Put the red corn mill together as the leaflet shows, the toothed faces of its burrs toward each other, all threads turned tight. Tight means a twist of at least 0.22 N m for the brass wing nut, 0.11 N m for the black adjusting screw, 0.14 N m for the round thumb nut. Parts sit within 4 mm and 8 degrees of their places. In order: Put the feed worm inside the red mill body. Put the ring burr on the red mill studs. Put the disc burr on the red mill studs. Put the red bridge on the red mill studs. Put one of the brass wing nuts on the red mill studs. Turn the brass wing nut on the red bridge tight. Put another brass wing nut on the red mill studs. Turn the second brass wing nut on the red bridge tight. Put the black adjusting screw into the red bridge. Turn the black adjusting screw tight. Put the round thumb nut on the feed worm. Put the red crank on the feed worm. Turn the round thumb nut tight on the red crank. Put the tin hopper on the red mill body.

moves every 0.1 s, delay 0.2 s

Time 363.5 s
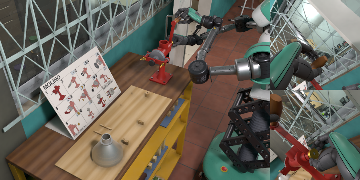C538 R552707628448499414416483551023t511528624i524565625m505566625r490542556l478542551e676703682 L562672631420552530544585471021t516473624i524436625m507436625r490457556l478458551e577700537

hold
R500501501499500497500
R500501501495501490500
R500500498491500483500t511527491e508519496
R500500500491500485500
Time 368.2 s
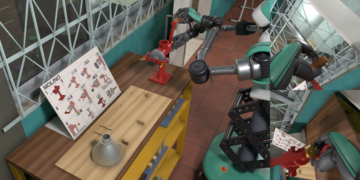C538 R553708628448500415428554544036t514521623i523578625m506567623r490542559l478541554e677709679 L562672631420552530544585471022t516473624i524436625m507437625r490457556l478458551e577699537

Rt498503501i501495501m500499501r500501503l500500503
R501500499507500511500m499491500r500500502
R500500499517499529500t499502500i500498500m499492500r500500502
R500500499522499538500r500499501
R500500500519500535500r500500501e502491505
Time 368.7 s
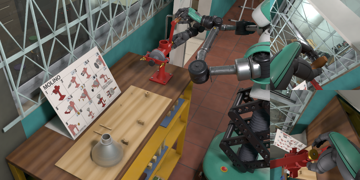C538 R552708628448500415423544547048t515515625i524578626m506580625r490541565l479539559e678712679 L562672631420552530544585471022t516473624i524436625m507437625r490457556l478458551e577699537

R500500501516501529500
R500500503517501529500
R500500500521500536500
R501499499522499539500
R501500498515499526500
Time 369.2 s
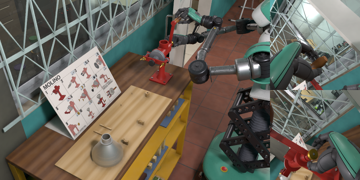C538 R552708629447500415417477551046t515517624i524578626m506577625r490541566l479539559e676706680 L562672631420552530544585471022t516473624i524437625m507437625r490457556l478458551e577699537

R501500499
hold
hold
Rt500503500i500496500m500497500
Rt500505500i500494500m500495500
